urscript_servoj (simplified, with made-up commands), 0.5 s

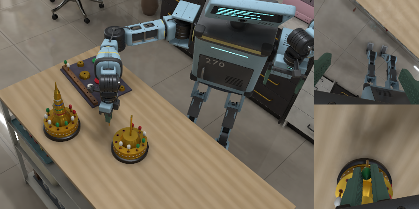R joints 105 54 -82 80 -94 93 108, 556 -401 139, 0 0 -100, -99 -12 0, 15. L joints 8 143 43 108 144 -89 45, 364 234 427, 0 0 -100, 0 -100 0, 110. Torso joints 452. Base. Camera 1525 57 1356, -67 -17 -72, -34 94 9
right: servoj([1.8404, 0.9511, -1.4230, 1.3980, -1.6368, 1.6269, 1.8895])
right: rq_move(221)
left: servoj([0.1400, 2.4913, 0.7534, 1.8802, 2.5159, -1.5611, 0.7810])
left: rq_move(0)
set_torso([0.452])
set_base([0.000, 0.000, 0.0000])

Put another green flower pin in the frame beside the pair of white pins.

right: servoj([1.8434, 0.7224, -1.4276, 1.1813, -1.6679, 1.6154, 1.8809])
right: rq_move(255)
left: servoj([0.1401, 2.4918, 0.7541, 1.8806, 2.5169, -1.5608, 0.7818])
